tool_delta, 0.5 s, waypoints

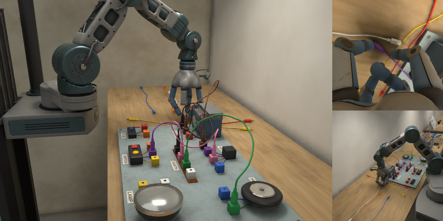R 73 355 1041, -3 99 -11, -25 -11 -96, 9, tips 0 -51 158, 22 0 158, 0 -23 109, -22 0 158. Base. Camera 1247, 0 32 95, 100 -1 0

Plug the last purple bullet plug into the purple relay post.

R500498520500500500501t500500500i500500500m500500500r500500500 B500500500
